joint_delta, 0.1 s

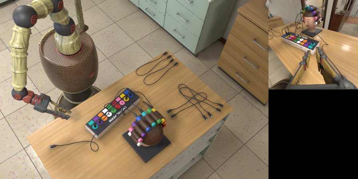R joints 77 14 46 93 67 68 28, 363 -391 997, 80 34 -49, 40 -92 1, 21. Torso joints 259. Base. Camera 1103 -831 2437, -30 46 -83, 82 58 2

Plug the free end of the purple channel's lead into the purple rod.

R438525416431265410645503 B500500500
